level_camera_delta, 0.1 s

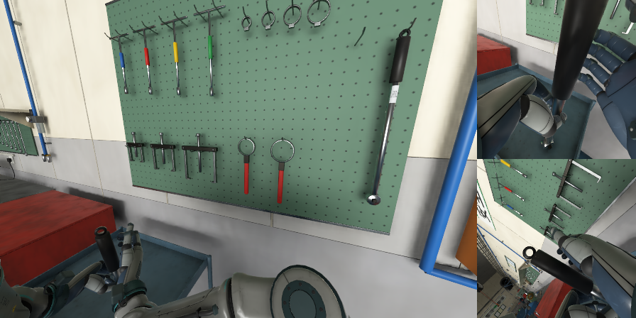R -359 326 367, -96 -23 18, 21 -14 97, 0, tips 64 96 80, 23 89 110, 4 92 116, -14 87 111, -33 77 96. L -346 453 387, 66 66 37, 47 4 -88, 8, tips 17 -35 121, 17 -56 121, 5 -60 123, -13 -53 119, -27 -56 107. Camera 1460, 0 21 98, 100 0 0

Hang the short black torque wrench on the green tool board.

R488497502500500500500t500500500i500500500m500500500r500500500l500500500 L501501500500500499492t504464479i503518493m500513494r501504499l500500500
